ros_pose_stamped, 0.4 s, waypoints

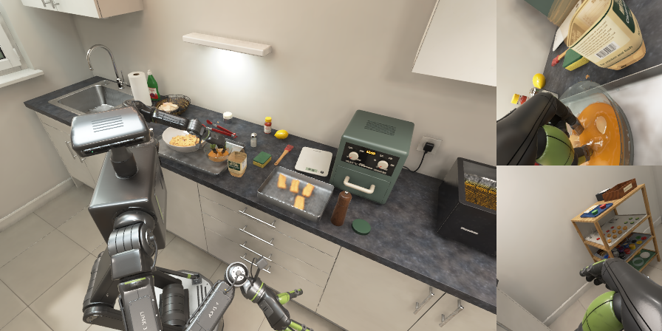R 487 -419 110, 90 -4 -43, -4 -100 0, 96, tips 15 -12 123, 21 106 124, 4 106 126, -13 107 121, -27 101 104. L 354 486 40, 8 28 -96, -99 13 -5, 7, tips 15 -31 124, 16 -61 125, 7 -44 69, -10 -41 61, -21 -40 55. Base. Camera 255 -701 911, 16 76 -63, 98 -21 1
right_pose: {position: {x: 0.4868, y: -0.4191, z: 0.1103}, orientation: {x: 0.845, y: -0.019, z: 0.534, w: 0.012}}
right_gripper: {position: 0.0960}
right_thumb: {thumb_x: 0.0153, thumb_y: -0.0124, thumb_z: 0.1230}
right_index: {index_x: 0.0209, index_y: 0.1062, index_z: 0.1240}
right_middle: {middle_x: 0.0039, middle_y: 0.1063, middle_z: 0.1255}
right_ring: {ring_x: -0.0126, ring_y: 0.1067, ring_z: 0.1215}
right_little: {little_x: -0.0273, little_y: 0.1012, little_z: 0.1039}
left_pose: {position: {x: 0.3539, y: 0.4860, z: 0.0401}, orientation: {x: -0.657, y: 0.740, z: 0.079, w: 0.124}}
left_gripper: {position: 0.0065}
left_thumb: {thumb_x: 0.0151, thumb_y: -0.0306, thumb_z: 0.1244}
left_index: {index_x: 0.0156, index_y: -0.0606, index_z: 0.1249}
left_middle: {middle_x: 0.0066, middle_y: -0.0436, middle_z: 0.0686}
left_ring: {ring_x: -0.0096, ring_y: -0.0412, ring_z: 0.0611}
left_little: {little_x: -0.0213, little_y: -0.0400, little_z: 0.0553}
base: {forward: 0.0000, left: 0.0000, turn_left: 0.000}

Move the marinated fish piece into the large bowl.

right_pose: {position: {x: 0.4865, y: -0.4194, z: 0.1104}, orientation: {x: 0.845, y: -0.019, z: 0.534, w: 0.011}}
right_thumb: {thumb_x: 0.0151, thumb_y: -0.0130, thumb_z: 0.1232}
right_index: {index_x: 0.0209, index_y: 0.1064, index_z: 0.1241}
right_middle: {middle_x: 0.0038, middle_y: 0.1065, middle_z: 0.1255}
right_ring: {ring_x: -0.0125, ring_y: 0.1058, ring_z: 0.1215}
right_little: {little_x: -0.0282, little_y: 0.1043, little_z: 0.1020}
left_pose: {position: {x: 0.3496, y: 0.4753, z: 0.0714}, orientation: {x: -0.653, y: 0.739, z: 0.099, w: 0.130}}
left_gripper: {position: 0.0000}
left_thumb: {thumb_x: 0.0154, thumb_y: -0.0342, thumb_z: 0.1236}
left_index: {index_x: 0.0161, index_y: -0.0574, index_z: 0.1240}
left_middle: {middle_x: 0.0065, middle_y: -0.0435, middle_z: 0.0685}
left_ring: {ring_x: -0.0097, ring_y: -0.0412, ring_z: 0.0613}
left_little: {little_x: -0.0210, little_y: -0.0400, little_z: 0.0553}
